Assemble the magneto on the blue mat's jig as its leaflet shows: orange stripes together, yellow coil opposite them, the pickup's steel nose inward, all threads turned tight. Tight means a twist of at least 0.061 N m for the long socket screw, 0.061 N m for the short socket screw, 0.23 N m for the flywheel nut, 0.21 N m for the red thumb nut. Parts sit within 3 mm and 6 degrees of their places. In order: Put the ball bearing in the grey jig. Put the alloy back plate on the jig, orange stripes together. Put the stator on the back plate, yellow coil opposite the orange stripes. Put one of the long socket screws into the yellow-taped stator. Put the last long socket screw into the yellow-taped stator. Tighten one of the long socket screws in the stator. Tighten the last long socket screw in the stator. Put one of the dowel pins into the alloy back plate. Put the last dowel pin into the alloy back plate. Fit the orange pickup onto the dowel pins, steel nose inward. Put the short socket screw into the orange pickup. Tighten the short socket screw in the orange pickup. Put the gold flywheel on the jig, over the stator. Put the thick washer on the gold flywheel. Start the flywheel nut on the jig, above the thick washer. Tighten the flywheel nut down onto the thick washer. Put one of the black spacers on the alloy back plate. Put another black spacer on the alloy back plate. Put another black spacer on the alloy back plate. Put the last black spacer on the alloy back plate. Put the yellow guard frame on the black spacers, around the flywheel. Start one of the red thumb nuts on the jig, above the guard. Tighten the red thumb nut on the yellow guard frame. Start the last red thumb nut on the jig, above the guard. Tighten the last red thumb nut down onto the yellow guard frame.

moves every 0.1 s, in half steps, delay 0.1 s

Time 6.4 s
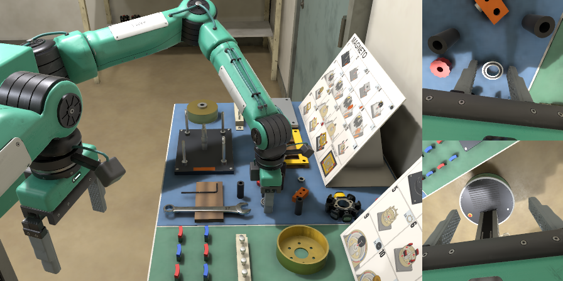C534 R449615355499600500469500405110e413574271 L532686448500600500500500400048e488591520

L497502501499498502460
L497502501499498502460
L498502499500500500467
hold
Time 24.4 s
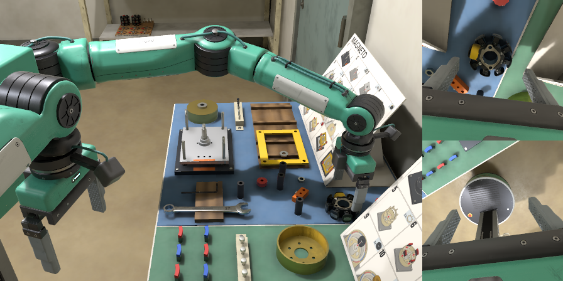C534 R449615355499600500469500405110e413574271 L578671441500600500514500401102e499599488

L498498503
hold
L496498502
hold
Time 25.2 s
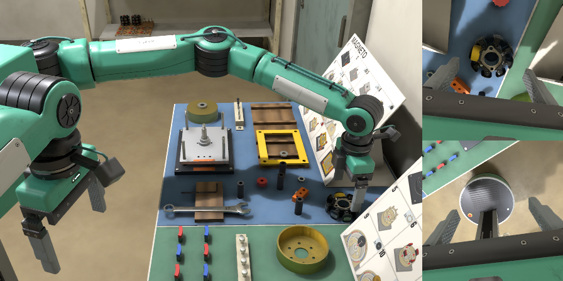C534 R449615355499600500469500405110e413574271 L578673442500600500510500400102e499600489

L498546503500514500500
L496544502500508500500
L497536501
L497528501e502518482
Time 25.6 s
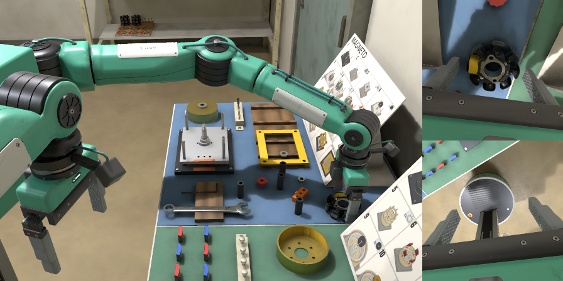C534 R449615355499600500469500405110e413574271 L578682442500600500501500400102e499605488

L497522501e502512482
L497510501
L497502501
hold
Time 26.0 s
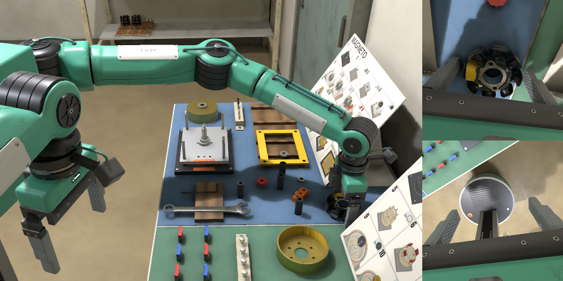C534 R449615355499600500469500405110e413574271 L578686442500600500501500400102e499607486

L497502501500500500460
L497502501500500500460
L496502502500500500460
L497504501500500500490
L497504501500500500490
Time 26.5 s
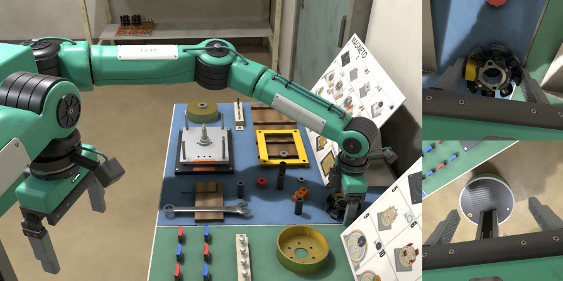C534 R449615355499600500469500405110e413574271 L578686442500600501501501400084e499607486

L497504501500500500490
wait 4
L496490502
L495470504
L490436508
L477410516498502499500
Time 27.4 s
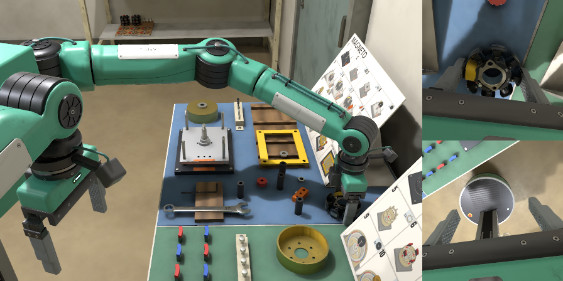C534 R449615355499600500469500405110e413574271 L578684443500600501501501400084e499606487

L453400534498506499500e485444572
L433404549500508500500e473440590
L417420562502508501500e460452603
L408438569501510503500e450466606
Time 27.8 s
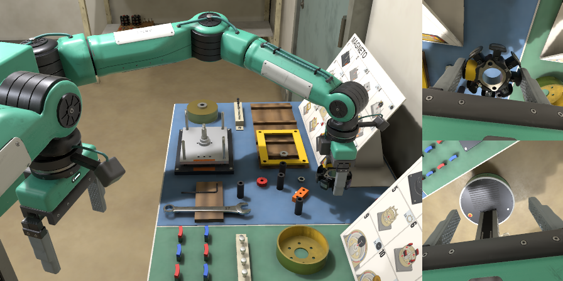C534 R449615355499600500469500405110e413574271 L566663451501600500497500400084e492591511

L403452572499510502500e444476605
L399462575501510503500
L397470575502512501500
L395476577502512501500
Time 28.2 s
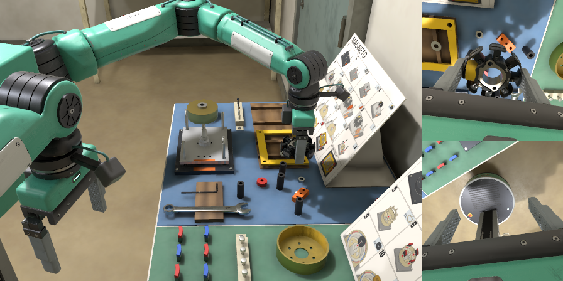C534 R449615355499600500469500405110e413574271 L548654464501600500490500401084e482588529

L394482578501510503500e418512590
L395486577499510502500e414516582
L394490576500512500500e407528577
L395494577502512501500e402534571
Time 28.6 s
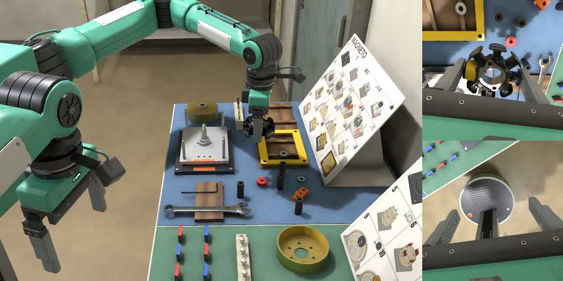C534 R449615355499600500469500405110e413574271 L525651481501600500482500402084e462591549

L395498577501512503500
L397508575502510501500
L407530567502508501500
L424552555502508501500
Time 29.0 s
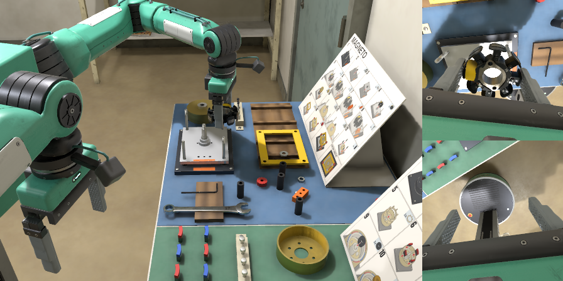C534 R449615355499600500469500405110e413574271 L502652497501600500473500404084e438600564

L454570532501506503500
L479576513
L493560503
L496536499
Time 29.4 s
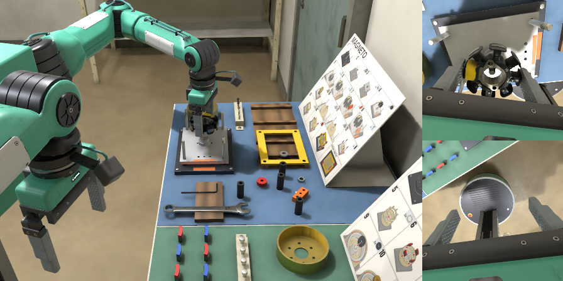C534 R449615355499600500469500405110e413574271 L491668505499600500469500405084e425605568

L496514499
hold
hold
hold
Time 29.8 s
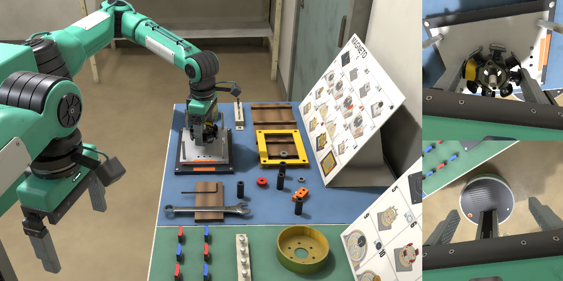C534 R449615355499600500469500405110e413574271 L491672505500600500470500405084e425605568

hold
hold
L498496496
hold
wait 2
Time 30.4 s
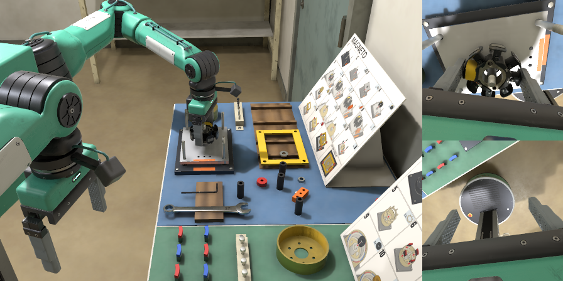C534 R449615355499600500469500405110e413574271 L491672505500600500470500405084e425605568

hold
L498500499
L498506499
L498512499
L498514499
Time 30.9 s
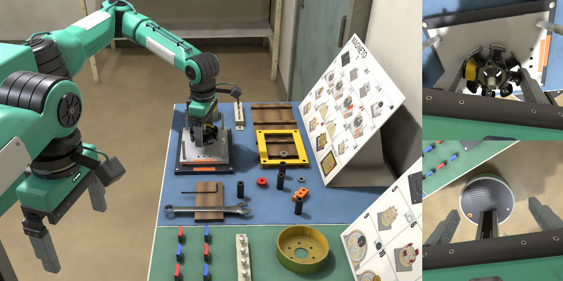C534 R449615355499600500469500405110e413574271 L491674505500600500470500405084e426604568

L497514501
L496506499
hold
L497496498
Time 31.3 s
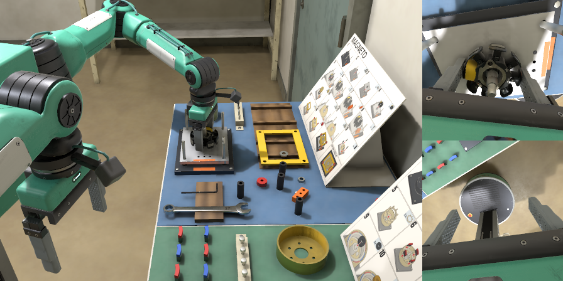C534 R449615355499600500469500405110e413574271 L491676505500600500469500405084e426604568

hold
L498498499501500498516
hold
hold
hold
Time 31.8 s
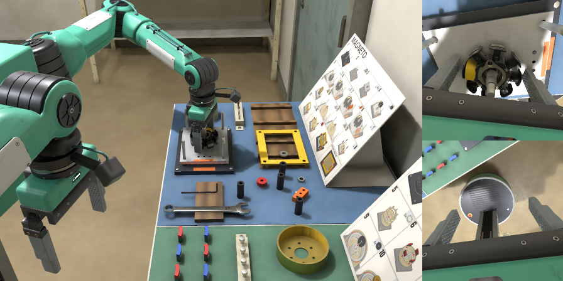C534 R449615355499600500469500405110e413574271 L491676505500600501469501405100e426604568

L497496501
L497482501
L498464499e494506501
L498438499e494510501
L501416506500498500489
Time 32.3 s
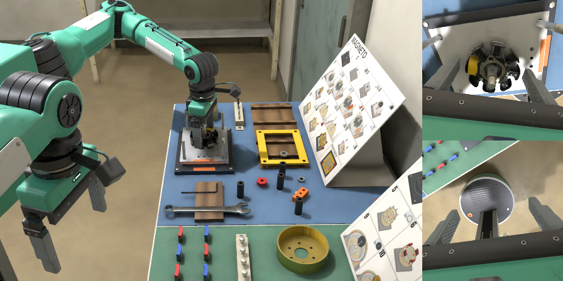C534 R449615355499600500469500405110e413574271 L491669505500600500470501405100e424606568

L511422527500494500500
L524440554500492500473
L540466587500486500500
L552488609500482500481e487508501
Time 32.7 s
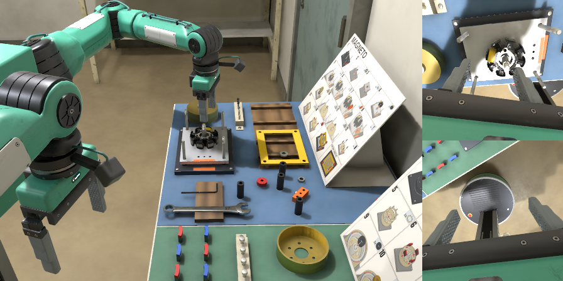C534 R449615355499600500469500405110e413574271 L495656514501600500474500403069e422607569

L556502617500482500500e492508502
L557506620502482501481e506500499
L555516619503480499500e514494497
L556526614503482499488e522490496
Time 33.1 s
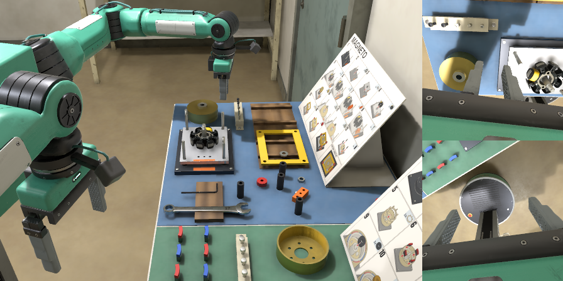C534 R449615355499600500469500405110e413574271 L508657540499600499488499401031e420608569

L547542599501484498500
L537554578501488498500
L522548546504492498500
L507536519
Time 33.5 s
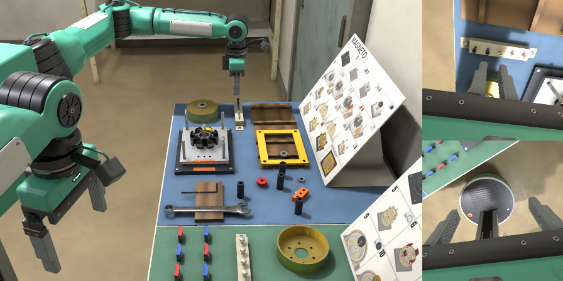C534 R449615356499600500469500405110e413574271 L517667560499600499499499400018e424606568

L501518503501500498500
hold
hold
hold
L496508499
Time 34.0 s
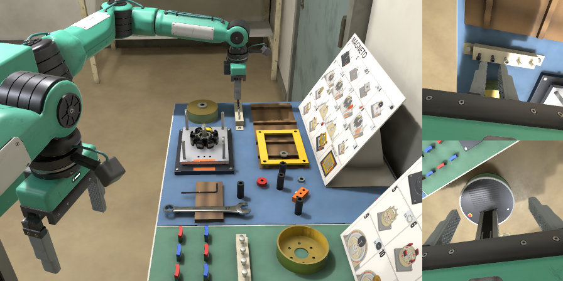C534 R449615355499600500469500405110e413574271 L518671561500600500500500400018e425605568

L496520499
L496524499
L497522501
L498512499
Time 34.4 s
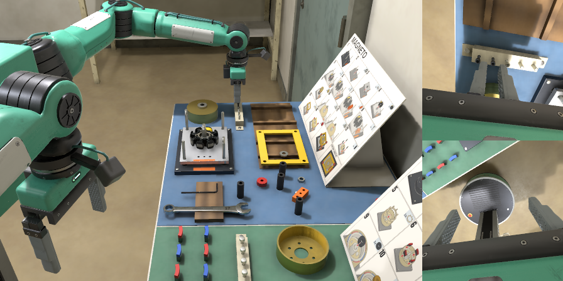C534 R449615355499600500469500405110e413574271 L517675561500600500500500400018e426605568

hold
hold
L496496499500500500482
hold
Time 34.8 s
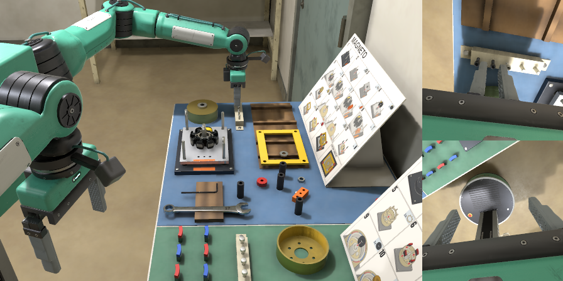C534 R449615355499600500469500405110e413574271 L517677561500600500500500400018e426605568

hold
hold
hold
hold
hold
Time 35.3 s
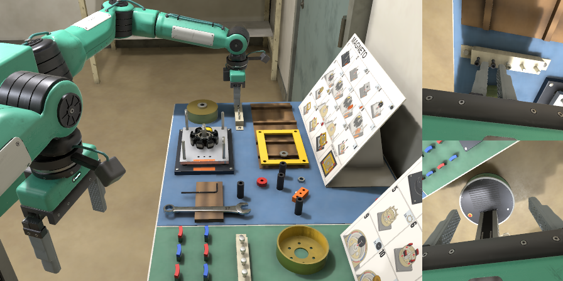C534 R449615355499600500469500405110e413574271 L517677561500600500500500400007e426605568

hold
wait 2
L498484499
L498468499
L496448492500496500500
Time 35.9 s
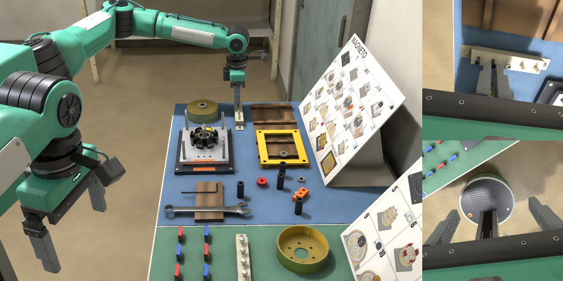C534 R449615355499600500469500405110e413574271 L517675561500600500500500400006e425605568

L487434479500492500500
L472436452500480500500e481512504
L454446426500466500500e475516505
L443462406500458500500e475512505
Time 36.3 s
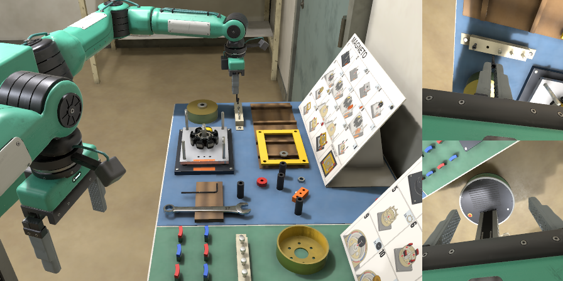C534 R449615355499600500469500405110e413574271 L513662554500600500512500401006e420607569

L437478397500454500500e482508502
L437492393499452502500e490508501
L437498393497452501500
L435500392497452501500
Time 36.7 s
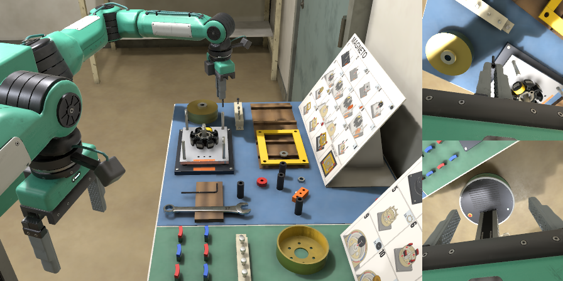C534 R449615355499600500469500405110e413574271 L501658531500600501545501411006e416609570

L437502393499454502500
L444504404499458502500
L453508420497466501500e521500495
L465510445497476501500
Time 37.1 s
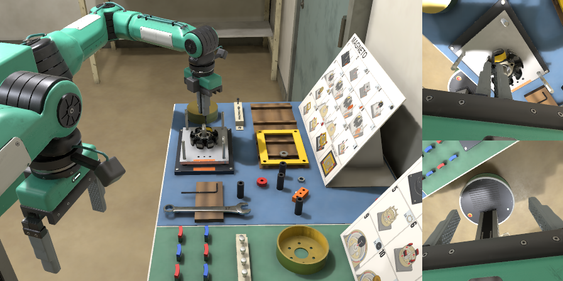C534 R449615355499600500469500405110e413574271 L490659512500600501569501428006e418608570

L478508468498486499500
L488506485500494500500
hold
hold
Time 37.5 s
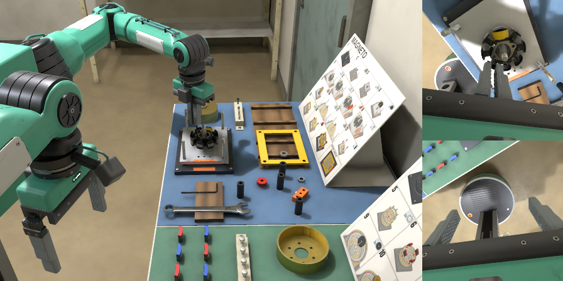C534 R449615355499600500469500405110e413574271 L485661504500600501578500437006e420608569

hold
L499498497
L501500496
L499506497
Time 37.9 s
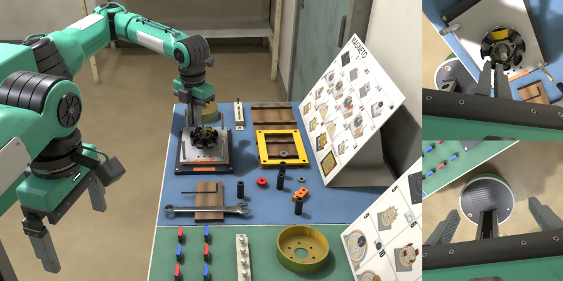C534 R449615355499600500469500405110e413574271 L486661504500600501578500437006e420608569

L498510499
L497506498
hold
hold
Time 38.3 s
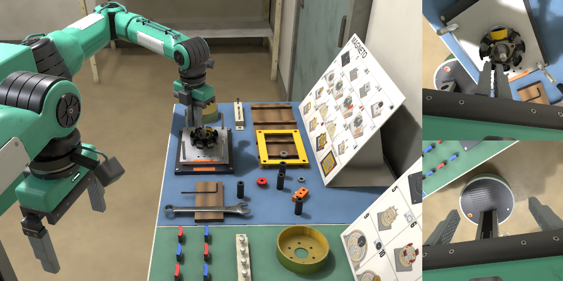C534 R449615355499600500469500405110e413574271 L486662503500600501578500437006e421607569

L497498501
L497494501
L497492501
hold
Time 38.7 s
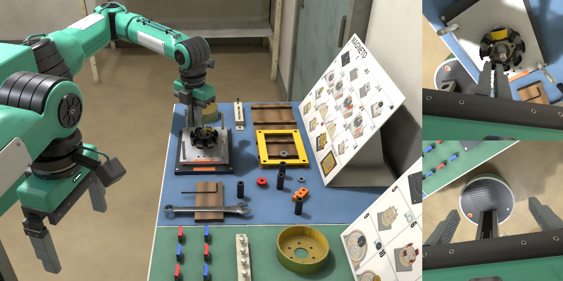C534 R449615355499600500469500405110e413574271 L486661504500600500578500437006e421607569

hold
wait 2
L497502498
L497506498
L497508498
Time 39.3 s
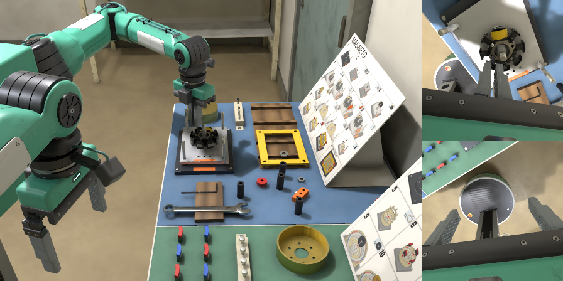C534 R449615355499600500469500405110e413574271 L486662503500600501578500437006e421607569

hold
L498506499497500501500
hold
hold
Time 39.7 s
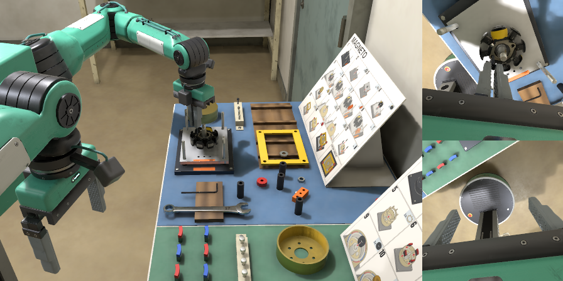C534 R449615355499600500469500405110e413574271 L485662503500600500578500437006e420607569

L498502499
L499500502
hold
L496500499
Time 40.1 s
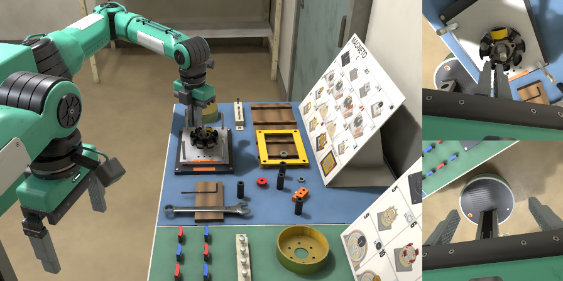C534 R449615355499600500469500405110e413574271 L486662503500600500578500437006e420607569

hold
hold
L497500498
hold
L498500496
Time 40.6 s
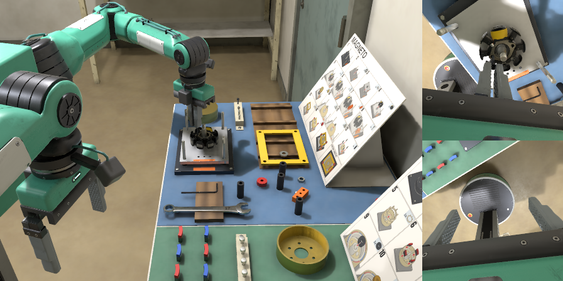C534 R449615355499600500469500405110e413574271 L486662503500600500578500437006e420607569

hold
L498500499
L500500500
L499500502
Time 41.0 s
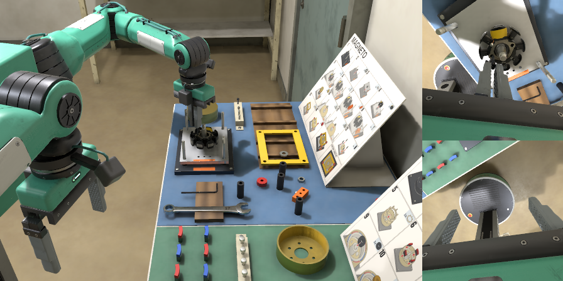C534 R449615355499600500469500405110e413574271 L486662503500600500578500437006e421607569

hold
hold
L496500499
L496502499
hold
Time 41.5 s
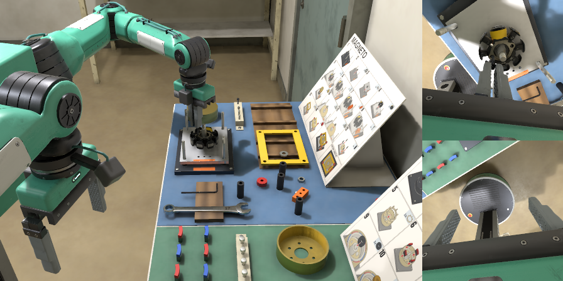C534 R449615355499600500469500405110e413574271 L486662503500600500578499437006e420607569

L496504499
hold
hold
L499504502
L499502502
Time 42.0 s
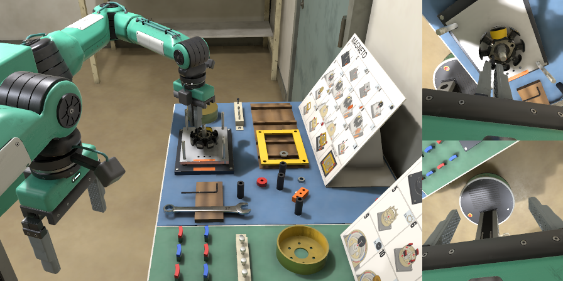C534 R449615355499600500469500405110e413574271 L486662503501600500578499437006e420607569

L498502503
L495502504
L493502500
hold
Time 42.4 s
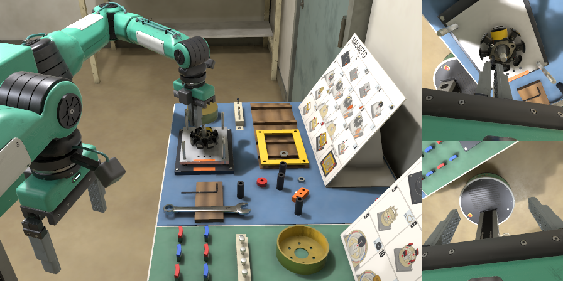C534 R449615355499600500469500405110e413574271 L486662504500600499578499437006e420607569

L495502497
L499500494
L501498496
L502498497
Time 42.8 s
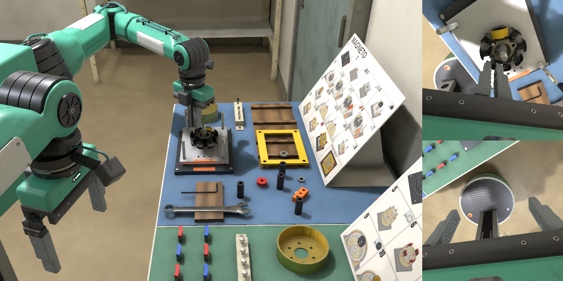C534 R449615355499600500469500405110e413574271 L485662503500600500578500437006e420607569

L501498498
L502498501
L501498503
L498498503
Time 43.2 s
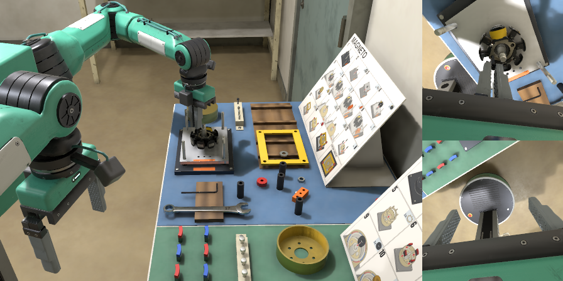C534 R449615355499600500469500405110e413574271 L486662503499600499578500437006e421607569

hold
L497496498
L495498497
hold
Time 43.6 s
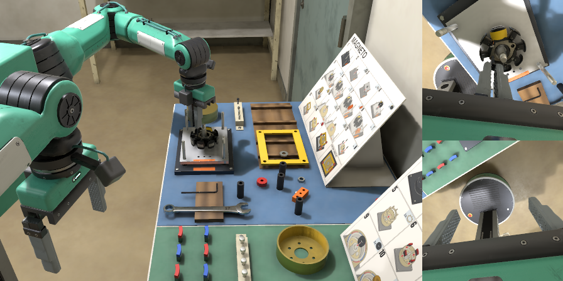C534 R449615355499600500469500405110e413574271 L486662503500600500578500437006e420607569

L498500499
L498500499
hold
hold
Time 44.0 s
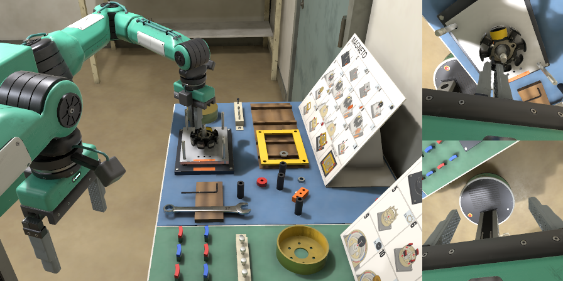C534 R449615355499600500469500405110e413574271 L486663503500600500578500437006e420607569

hold
L497502501
L497514501
L498524499
L498528499
L498524499
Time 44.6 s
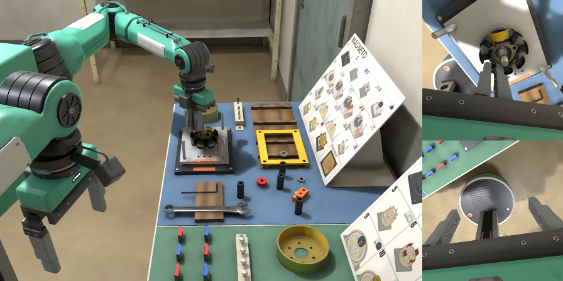C534 R449615355499600500469500405110e413574271 L486667503500600500578500437006e420607569

L497512498
hold
hold
L497500501500550500500e497506501
